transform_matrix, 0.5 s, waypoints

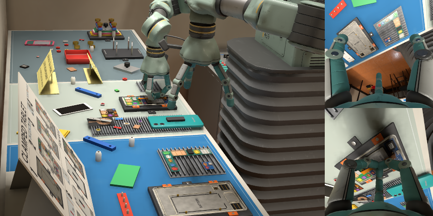R 401 -208 24, -2 1 -100, -46 89 2, 0, tips 0 -9 134, 4 2 133, -8 6 134. L 409 262 221, 0 0 -100, 0 -100 0, 142, tips 0 82 147, 71 -41 147, -71 -41 147. Base. Camera 786 1410 696, -23 -89 -39, -97 22 6
right matrix: -0.888 -0.459 -0.020 0.401 -0.459 0.888 0.008 -0.208 0.014 0.016 -1.000 0.024; gripper: 0.000; thumb: 0.000 -0.009 0.134; index: 0.004 0.002 0.133; middle: -0.008 0.006 0.134
left matrix: 1.000 0.000 -0.002 0.409 0.000 -1.000 0.001 0.262 -0.002 -0.001 -1.000 0.221; gripper: 0.142; thumb: 0.000 0.082 0.147; index: 0.071 -0.041 0.147; middle: -0.071 -0.041 0.147
base: 0.000 0.000 0.000

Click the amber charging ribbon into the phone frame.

right matrix: -0.891 -0.453 -0.016 0.399 -0.454 0.891 0.009 -0.209 0.010 0.015 -1.000 0.011; thumb: 0.000 -0.003 0.130; index: -0.003 -0.001 0.128; middle: 0.000 0.000 0.128
left matrix: 1.000 0.000 -0.002 0.409 0.000 -1.000 0.000 0.262 -0.002 0.000 -1.000 0.221
